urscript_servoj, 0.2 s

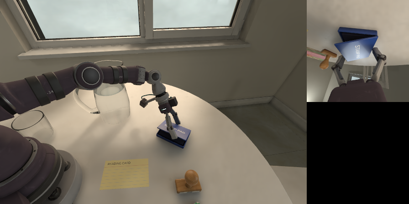R joints 2 86 -22 35 26 60 39, 344 -181 31, -8 -57 -82, 90 31 -30, 75. Camera 68 -290 395, 61 45 -65, 60 -80 0
servoj([0.0341, 1.5006, -0.3901, 0.6024, 0.4591, 1.0414, 0.6882])
rq_move(47)

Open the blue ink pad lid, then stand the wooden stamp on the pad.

servoj([0.0331, 1.5027, -0.3925, 0.6002, 0.4585, 1.0432, 0.6885])
rq_move(0)
